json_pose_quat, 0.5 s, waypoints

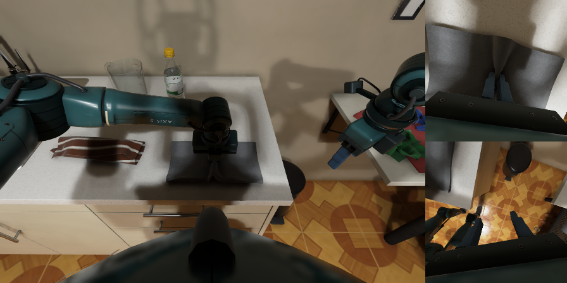R 389 -303 1044, 9 1 -100, 48 -87 4, 61. L 474 -8 929, 21 0 -98, -2 -100 0, 8. Base. Head 0 48. Camera 108 0 1408, 67 0 -74, 0 -100 0
{"right": {"position": [0.389, -0.303, 1.044], "rotation": [0.007, 0.967, 0.250, 0.044], "gripper": 0.061}, "left": {"position": [0.474, -0.008, 0.929], "rotation": [0.001, 0.994, -0.009, 0.108], "gripper": 0.008}, "base": [0.000, 0.000, 0.000], "head": [-0.002, 0.837]}

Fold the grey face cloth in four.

{"right": {"position": [0.389, -0.303, 1.043], "rotation": [0.008, 0.967, 0.251, 0.046]}, "left": {"position": [0.474, -0.007, 0.960], "rotation": [-0.002, 0.994, -0.011, 0.105], "gripper": 0.006}}
